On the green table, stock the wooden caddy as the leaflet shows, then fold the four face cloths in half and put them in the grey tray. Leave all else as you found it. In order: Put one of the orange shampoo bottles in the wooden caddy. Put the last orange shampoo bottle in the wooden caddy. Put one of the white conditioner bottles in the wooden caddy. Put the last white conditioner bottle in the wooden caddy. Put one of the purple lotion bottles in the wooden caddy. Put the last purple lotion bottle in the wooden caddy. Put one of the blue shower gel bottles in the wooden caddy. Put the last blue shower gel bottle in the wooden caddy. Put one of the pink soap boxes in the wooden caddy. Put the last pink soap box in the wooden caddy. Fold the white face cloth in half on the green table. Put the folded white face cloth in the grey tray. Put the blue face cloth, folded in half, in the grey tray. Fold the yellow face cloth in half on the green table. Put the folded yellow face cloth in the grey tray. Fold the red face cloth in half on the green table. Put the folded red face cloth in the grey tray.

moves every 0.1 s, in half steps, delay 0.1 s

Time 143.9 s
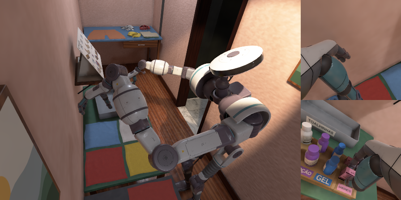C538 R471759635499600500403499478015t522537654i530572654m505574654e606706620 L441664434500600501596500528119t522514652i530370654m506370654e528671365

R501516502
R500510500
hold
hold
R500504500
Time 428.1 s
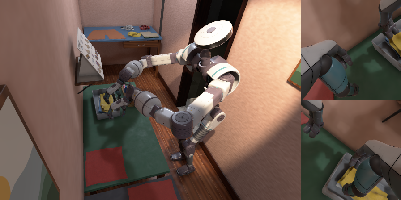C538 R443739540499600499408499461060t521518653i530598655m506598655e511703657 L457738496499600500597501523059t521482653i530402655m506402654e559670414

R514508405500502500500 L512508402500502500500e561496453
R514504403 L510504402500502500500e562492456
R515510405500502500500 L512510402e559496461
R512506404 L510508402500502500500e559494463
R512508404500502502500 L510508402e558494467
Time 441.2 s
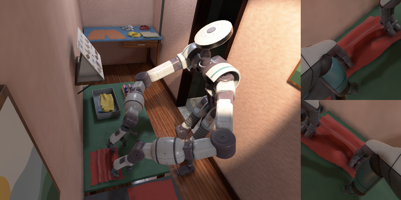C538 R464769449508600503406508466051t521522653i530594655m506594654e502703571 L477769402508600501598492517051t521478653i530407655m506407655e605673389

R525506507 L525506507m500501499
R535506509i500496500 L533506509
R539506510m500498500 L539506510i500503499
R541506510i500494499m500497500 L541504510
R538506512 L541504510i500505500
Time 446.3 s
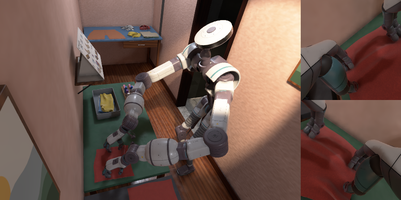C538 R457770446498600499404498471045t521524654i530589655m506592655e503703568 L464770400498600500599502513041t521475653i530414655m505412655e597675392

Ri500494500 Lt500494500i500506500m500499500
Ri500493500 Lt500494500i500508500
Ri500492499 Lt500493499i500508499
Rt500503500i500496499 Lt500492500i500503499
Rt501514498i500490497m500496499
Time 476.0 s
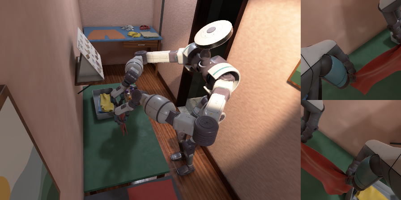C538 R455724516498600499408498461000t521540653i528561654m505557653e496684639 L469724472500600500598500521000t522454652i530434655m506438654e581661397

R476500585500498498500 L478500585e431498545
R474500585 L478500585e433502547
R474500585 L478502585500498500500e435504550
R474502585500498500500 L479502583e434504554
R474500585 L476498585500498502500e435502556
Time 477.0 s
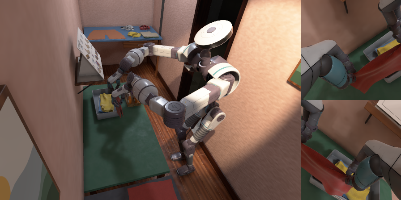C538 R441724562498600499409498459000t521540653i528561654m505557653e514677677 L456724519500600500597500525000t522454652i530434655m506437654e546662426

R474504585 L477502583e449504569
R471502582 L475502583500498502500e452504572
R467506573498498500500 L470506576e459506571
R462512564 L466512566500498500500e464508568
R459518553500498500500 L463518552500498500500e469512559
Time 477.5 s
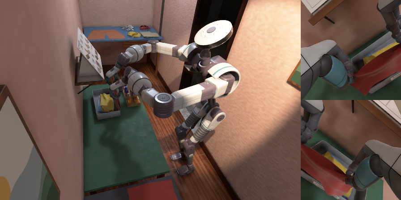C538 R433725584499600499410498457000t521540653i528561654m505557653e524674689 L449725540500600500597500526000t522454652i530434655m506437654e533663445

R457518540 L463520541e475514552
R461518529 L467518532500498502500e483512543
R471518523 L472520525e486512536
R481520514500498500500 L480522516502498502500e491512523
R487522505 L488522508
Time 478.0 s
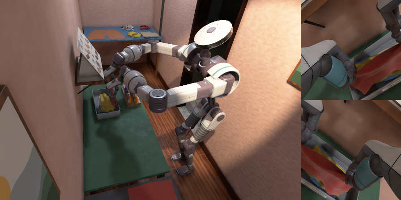C538 R423730593499600499410499456000t521540653i528561654m505557653e525674690 L440730550500600499596500528000t522454652i530434655m506437654e527666459

R490514500500498502500 L494514501
R496510497 L496510499
hold
R500502500
hold
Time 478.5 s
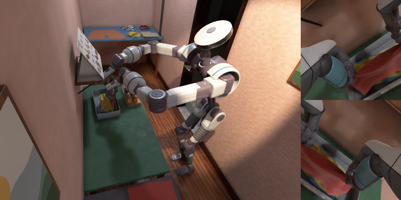C538 R422733593499600499411498455000t521540653i528561654m505557653e525676689 L438733551499600500596501528000t522454652i530434655m506437654e526668460

hold
hold
hold
hold
hold
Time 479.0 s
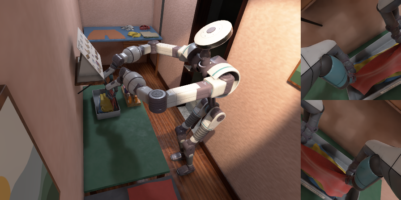C538 R422734593498600499411498455000t521540653i528561654m505557653e525676689 L438733551499600500596501528000t522454652i530434655m506437654e526668460

hold
hold
hold
hold
hold
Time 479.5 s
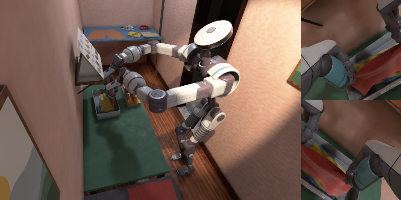C538 R422734593498600499411498455000t521540653i528561654m505557653e525676689 L438733551499600500596501528000t522454652i530434655m506437654e526668460

hold
hold
hold
hold
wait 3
R502502500 L502504500500498498500
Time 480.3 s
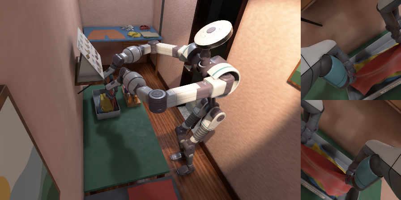C538 R422734593498600499411498455000t521540653i528561654m505557653e525676689 L438733551499600500596501528000t522454652i530434655m506437654e526668460

R502508500 L506508501
R502516500 L510514502
R502522500500498500500 L510520502
R498530500 L496528499
R490534498500500500500 L483532494
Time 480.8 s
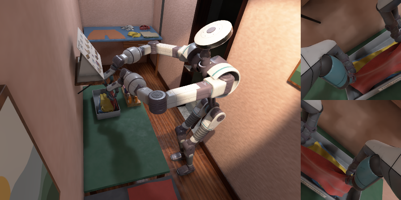C538 R422738593498600499411498454000t521540653i528561654m505557653e525677689 L440738551500600500596500529000t522454652i530434655m506437654e526671461

R481536494500502500500 L473532492
R473532492 L469530492500502502500e498508510
R471528492500502500500 L467528491
R469526492 L468526489
R469526492 L469528490500502500500
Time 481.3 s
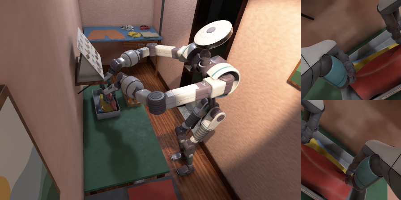C538 R416746592499600499410499456000t521540653i528561654m505557653e522681685 L432745549500600500596500528000t522454652i530434655m506437654e526674463

R469526490500502502500 L467526491
R467524491 L465526491
R469526490502502500500e481506474 L467526491502502500500
R469524492 L467524491
R469520490500502502500 L468522489500502502500e496506518
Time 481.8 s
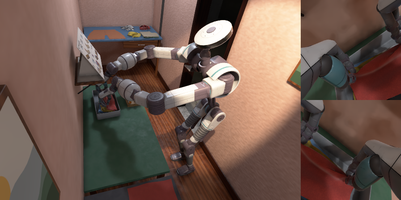C538 R407753589499600499410499457000t521540653i528561654m505557653e517684678 L423752546501600500596499527000t522454652i530434655m506437654e525678467

R473520492 L471522490e497506516
R477516493 L475518493e497508514
R482514496 L480516496
R485508495 L484510497
R490506498500502500500 L489506496
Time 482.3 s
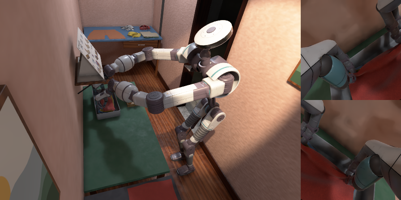C538 R401758587499600499409498458000t521540653i528561654m505557653e513687672 L416757544500600500597500526000t522454652i530434655m506437654e524680472

R494504499 L495504497
hold
hold
L498500500500502500500
hold
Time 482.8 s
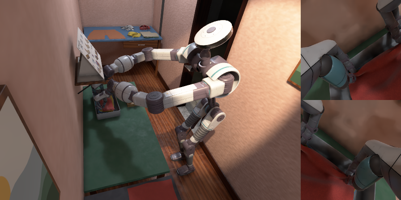C538 R400758587499600499409498459000t521540653i528561654m505557653e512688670 L415758544500600500597500525000t522454652i530434655m506437654e524681473

hold
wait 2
Rt502523492i501489495m501501498 Lt502481493i499512495m500503497
Rt501509497i501505499m500513501 Lt500496498i499498498m500492499
Rt500498500i501515501m500519502 Lt499507501i499488500m500487500
Rt499495501i500517501m500518502 Lt499510501i500488500m500485501
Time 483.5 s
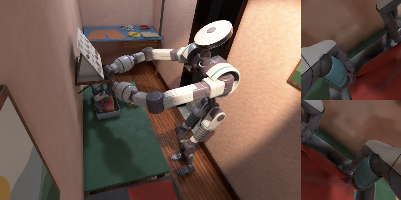C538 R400758587499600499409498459001t522542653i530564655m506562653e512688670 L415758544500600500597500525000t522453652i530432654m506435653e524681473

Rt500493501i500513499m500510501 Lt500512501i500490500
Rt500497500i500505499 Lt500505500i500497500m500496500
Ri500499500 Lt500501500m500498501
Rm500502500 Lt500499500m500498501
Ri500498500 L500502500i500501500
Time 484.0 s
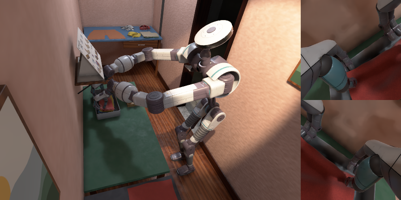C538 R400758587498600499409498459021t521537653i530580655m506578654e512688670 L415758544500600500597500525022t521464653i530420654m506422654e524681473

Rm500503501
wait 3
Rm500503501
Lm499499500
Lm499499500
R498498500 L498498500m499499501
R498492500 L498492500
R500484500m500503501 L500484500
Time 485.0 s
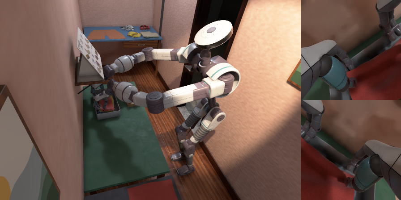C538 R400758587498600499409498459021t521537653i530578655m506579654e512688670 L415758544500600500597500525021t521463653i530421654m505421654e524681473

R506476501m501500500 L504476501
R515470505m500498499 L516468503m501501499
R525466509 L525466507e502478482
R533466509 L531466508e502476480
R535466509 L535466509e502478478
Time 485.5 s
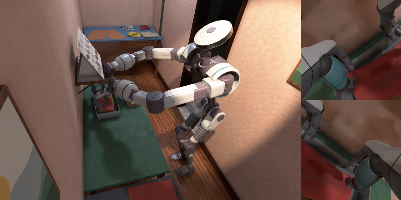C538 R403751588498600499409498459021t521537653i530578655m506579654e514685674 L418751545499600500597501525021t521463653i530421654m506421654e524678469

R536472512 L539472510
R538474512 L538476512
R541476510 L538474512
R542478513 L540476512
R540478512 L542478513e503484484
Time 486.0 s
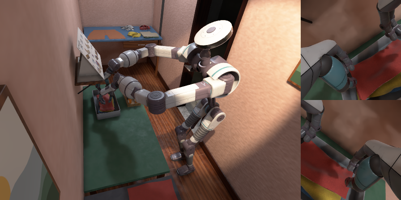C538 R413743591498600499409498459021t521537653i530578655m506579654e520681682 L428743548499600500597501525021t521463653i530421654m506421654e526673463

R536478512 L538480512e503484486
R531482508 L531484508e502488490
R525488507 L525488507
R515492505 L516490503
R510494502 L509494504
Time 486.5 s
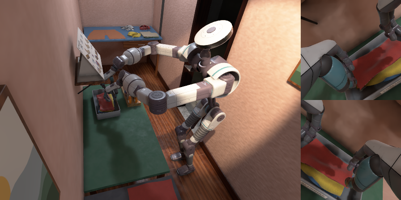C538 R422738593498600499409498459021t521537653i530578655m506579654e525678689 L438738550499600500597501525021t521463653i530421654m506421654e526670460

hold
hold
hold
R502500500t500496500i500504500m500504500 L504498499t500504500i500495500m500495500
R504498501t500492500i500508500m500507500 L511492496t500508500i500492500m500492500
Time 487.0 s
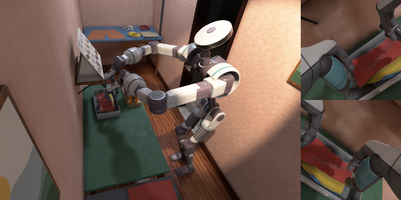C538 R424738594498600499409498459021t521537653i530579655m506579654e526678690 L439738551500600500597500525022t521463653i530421654m506421654e526670460

R507494504t500490500i500511500m500510500 L520486494t500510500i500490500m500490500
R511490504t500489500i500511500m500511500 L526480491t500511500i500489500m500489500
R515488505t500489500i500511500m500511500e508486510 L538474485500502500500t500511500i500489500m500489500
R519486506t500489500i500510500m500511500 L547470481t500511500i500489500m500489500
R523482507t500489500i500510500m500510500 L554466474500502500500t500511500i500490500m500490500
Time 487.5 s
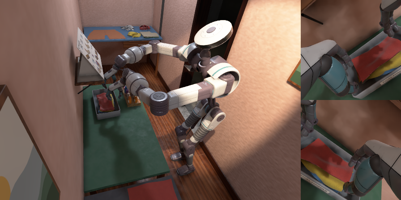C538 R426735595498600499409498459053t521521653i530595655m506595654e528676692 L446732548499600500597501524054t521479653i530404654m506404654e528668455

R529482508t500489500i500511500m500510500 L559466469t500511500i500490500m500490500e523478448
R532478511t500489500i500511500m500511500 L559468461500504500500t500511500i500489500m500489500e528474444
R537474510t500489500i500511500m500511500 L556472454t500511500i500489500m500489500e533478441
R539474510t500489500i500510500m500511500 L556478448t500511500i500489500m500489500e537484438
R541474510500500500500t500489500i500510500m500510500 L553482443498502500500t500511500i500490500m500489500e539488439
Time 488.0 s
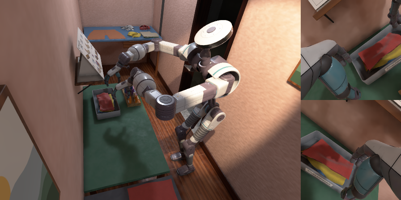C538 R436729598498600499409498459092t521502653i530615655m506615654e534672698 L463724537498600500598502522093t521498653i530385655m506385654e538662437

R541474510t500489500i500508500m500510500 L551484441498504500500t500511500i500491500m500489500e546488436
R541476510500500500500t500489499i500510499m500511500 L549486439500504500500t501511499i500494501m500490500e550490437
R543476511t501492499i500509499m500509500 L549486439t501508499i500496500m500492500e552490437
R545478509500498500500 L551488441500502500500i500495499e553492440
R543476509 L549484441498504500500e557488442
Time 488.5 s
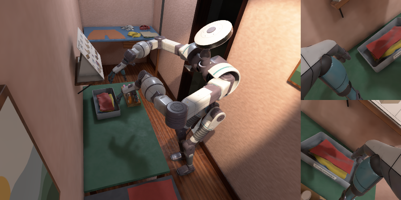C538 R448722600497600499409496458119t522487652i530629654m505630655e542667705 L477720521496600500598504519119t522513652i530373654m506370655e551660420

R545478509498500502500 L549484441498504500500e561488443
R545480509 L549486441500502500500e563490444
R545480509500498500500 L549486441500502500500e566492446
R545478509500498500500 L549484441500502500500e570490447
R543476509498498502500 L549484441500502502500e574488450
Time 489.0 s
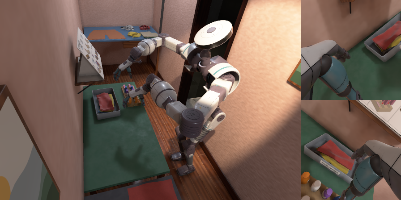C538 R459717602495600498410495458119t522487652i530628654m505630654e550663709 L489716507495600500599505516119t522514652i530370654m506370655e565658407

R545482509 L551490441498504500500
R543480507 L549484441498504500500
R540484506500500500500 L549484441500502500500
R533486507500498502500 L549486441500502502500e590492459
R529486506 L547486442e589490463
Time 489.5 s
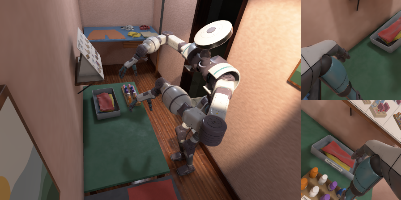C538 R470712604493600497410493457119t522487652i530628654m505630654e559659714 L503712491493600499599507513119t522514652i530370654m506370655e587656394

R527486506 L544486446500502500500e588492469
R524490505500500500500 L540490453500502500500e581496476
R520490504 L535490460500502500500e574496478
R516494503 L525492466500502500500
R512496502 L519494475
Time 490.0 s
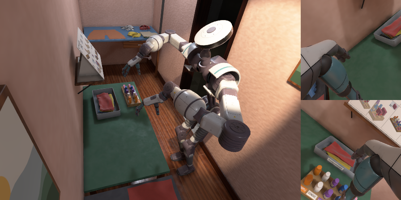C538 R477709606492600496410491456119t522487652i530628654m505630654e566655717 L514709477491600499599509511119t522514652i530370654m506370655e610654386

R508496502 L514496482
L508498489
hold
hold
hold
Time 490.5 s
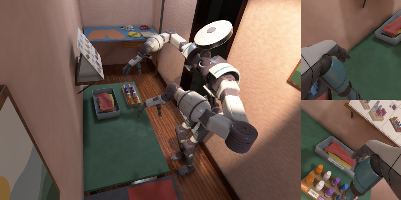C538 R478708606493600496410492456119t522487652i530628654m505630654e567655718 L517708474491600499599509511119t522514652i530370654m506370655e618654385

hold
hold
hold
hold
hold
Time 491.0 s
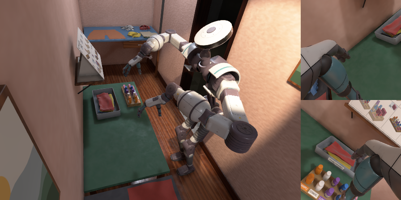C538 R478708606493600497410492456119t522487652i530628654m505630654e567655718 L516708474492600499599508511119t522514652i530370654m506370655e618654385

hold
hold
hold
